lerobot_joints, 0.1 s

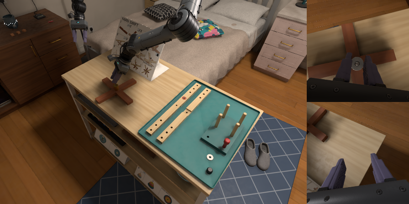R joints 38 88 -85 117 -11 -6 -115, 386 -362 186, 49 37 -79, 60 -80 0, 56. L joints 64 25 -115 99 -21 -45 -72, 447 17 102, 48 -27 -83, -49 -87 0, 28. Torso joints 589. Base. Camera 948 739 825, -52 -44 -74, -64 76 0
{"right_j1.pos": 38.2, "right_j2.pos": 88.3, "right_j3.pos": -84.8, "right_j4.pos": 116.9, "right_j5.pos": -10.9, "right_j6.pos": -6.4, "right_j7.pos": -115.4, "right_grip.pos": 60, "left_j1.pos": 64.5, "left_j2.pos": 25.3, "left_j3.pos": -114.9, "left_j4.pos": 98.9, "left_j5.pos": -20.6, "left_j6.pos": -45.4, "left_j7.pos": -71.5, "left_grip.pos": 30, "t1.pos": 588.6, "forward.pos": 0.0, "left.pos": 0.0, "turn_left.pos": 0.0}

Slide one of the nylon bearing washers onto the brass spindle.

{"right_j1.pos": 38.2, "right_j2.pos": 88.3, "right_j3.pos": -84.8, "right_j4.pos": 116.9, "right_j5.pos": -10.9, "right_j6.pos": -6.3, "right_j7.pos": -115.4, "right_grip.pos": 60, "left_j1.pos": 63.0, "left_j2.pos": 24.0, "left_j3.pos": -116.9, "left_j4.pos": 95.5, "left_j5.pos": -16.4, "left_j6.pos": -44.2, "left_j7.pos": -73.8, "left_grip.pos": 0, "t1.pos": 588.6, "forward.pos": 0.0, "left.pos": -0.2, "turn_left.pos": 0.0}
